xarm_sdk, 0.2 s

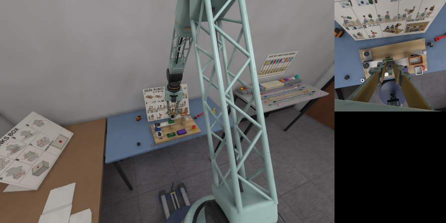R 718 -78 167, 0 0 -100, -31 -95 0, 27. Base. Camera 60 184 826, 71 -23 -66, -31 -95 0
arm.set_servo_cartesian([718.3, -77.7, 167.4, -179.9, 0.0, -18.2])
arm.set_gripper_position(130)
base.move(0.0, 0.0, 0.0)

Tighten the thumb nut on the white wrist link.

arm.set_servo_cartesian([718.3, -77.7, 167.4, -179.9, 0.0, -18.6])
arm.set_gripper_position(0)
